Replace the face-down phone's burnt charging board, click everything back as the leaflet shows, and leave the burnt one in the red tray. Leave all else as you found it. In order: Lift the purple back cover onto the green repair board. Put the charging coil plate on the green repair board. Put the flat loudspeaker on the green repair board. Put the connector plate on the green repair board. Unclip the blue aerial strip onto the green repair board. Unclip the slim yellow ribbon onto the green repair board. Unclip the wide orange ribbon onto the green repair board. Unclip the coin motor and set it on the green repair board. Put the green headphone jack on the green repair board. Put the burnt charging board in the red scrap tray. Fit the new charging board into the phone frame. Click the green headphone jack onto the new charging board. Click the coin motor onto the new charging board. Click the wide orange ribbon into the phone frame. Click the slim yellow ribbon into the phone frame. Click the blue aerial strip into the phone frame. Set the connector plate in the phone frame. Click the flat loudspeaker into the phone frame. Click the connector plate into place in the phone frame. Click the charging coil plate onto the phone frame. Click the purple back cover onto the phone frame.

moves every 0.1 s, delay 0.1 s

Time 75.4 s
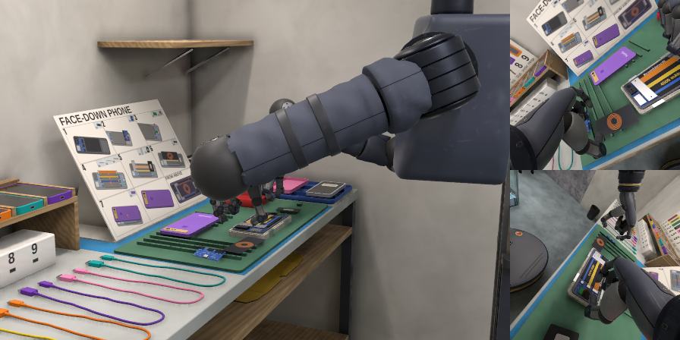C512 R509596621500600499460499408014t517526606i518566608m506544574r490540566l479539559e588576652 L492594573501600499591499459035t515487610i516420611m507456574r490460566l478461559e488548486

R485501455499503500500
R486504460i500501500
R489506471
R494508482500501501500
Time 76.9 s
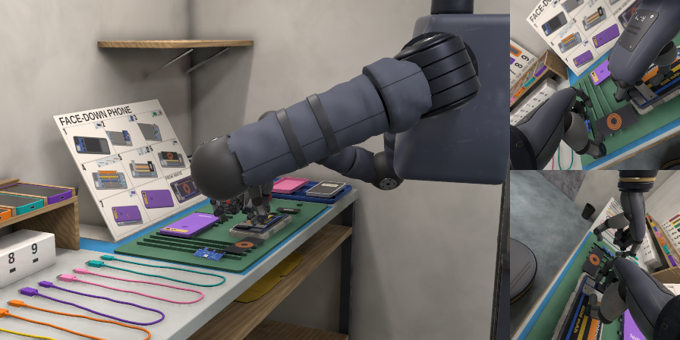C512 R502601600499600499457498410014t517527606i517567608m506544575r490540566l479539560e580581643 L492594573501600499591499459035t515487610i516420611m507456574r490460566l478461559e488548486

R501512500
R501507500
R500505500
R500505500
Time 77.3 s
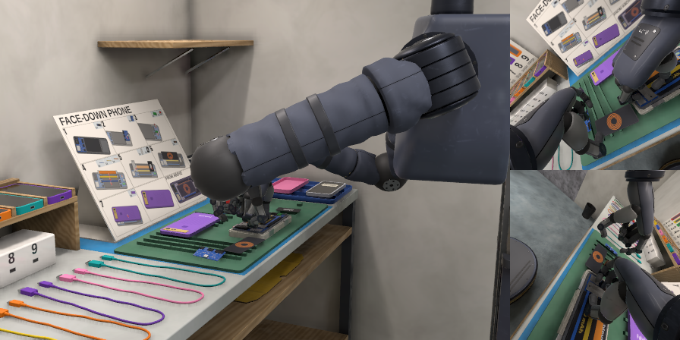C512 R502605600499600499457498410014t517527606i517567608m506544575r490540566l479539560e582582643 L492594573501600499591499459035t515487610i516420611m507456574r490460566l478461559e488548486

hold
hold
hold
Rt501508501i501492500
R500502499t500503501i500499500m500500499
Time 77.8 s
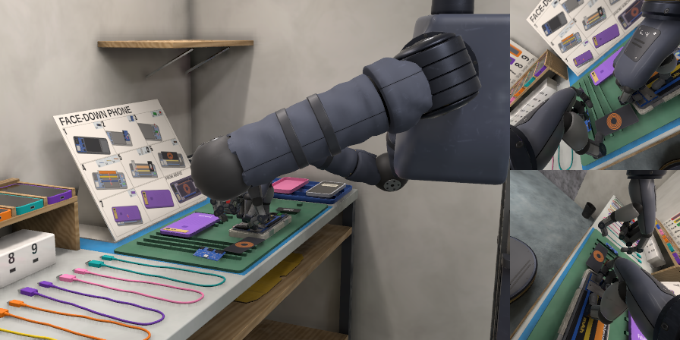C512 R502605600499600499457499410013t517527606i518566608m506544575r490540566l479539560e582582643 L492594573501600499591499459035t515487610i516420611m507456574r490460566l478461559e488548486

Rt501505499i501496498m500500498r500500498l500500498
Rt501507498i501495497m500500497r500500497l500500497
Ri501493497m500500497r500500497l501500497
Rm500500497r500500497l501500497
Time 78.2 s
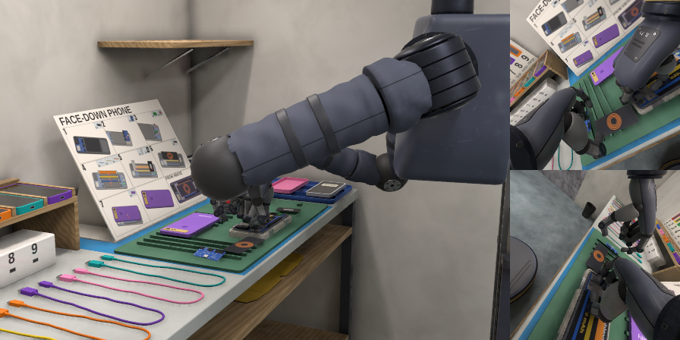C512 R502606600499600499457499410006t517531605i518562606m506544572r490540564l479539557e582582643 L492594573501600499591499459035t515487610i516420611m507456574r490460566l478461559e488548486

Rt501506498m500500497r500500497
Rt501506498i501495498m500500497r500500497l500500498
Rt500503500i500497500m500500497r500500497l500500498
Rt500502500i500498500m500500497r500501498l500501498
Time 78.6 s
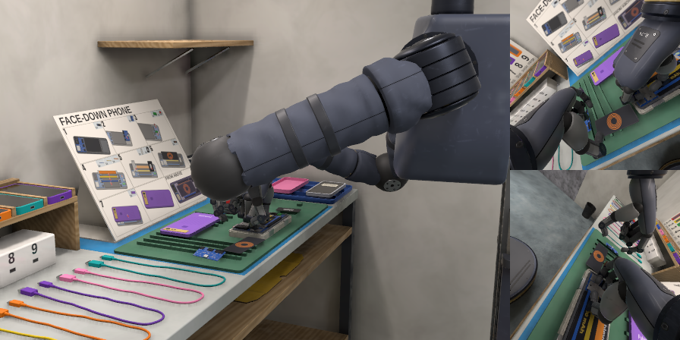C512 R502606600499600499457499410005t518533605i518562606m506544568r490540561l479539555e582582643 L492594573501600499591499459035t515487610i516420611m507456574r490460566l478461559e488548486

R500500500
R500498500m500500501r500501500l500501501
R500497500r500501501
R500496500
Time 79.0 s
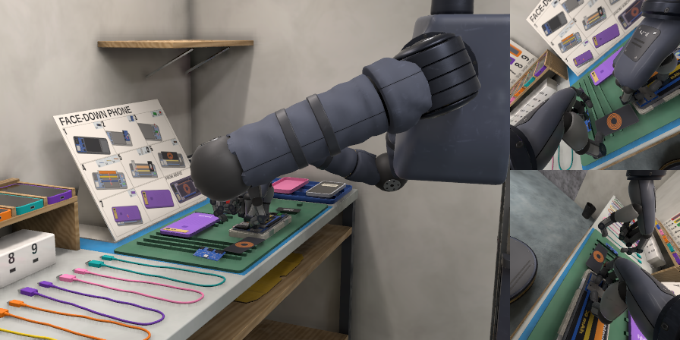C512 R502605600499600499457498410005t517533606i518562607m506544567r490541559l479541554e582582643 L492594573501600499591499459035t515487610i516420611m507456574r490460566l478461559e488548486

R500496500
R500496500
R500497500
R500497500
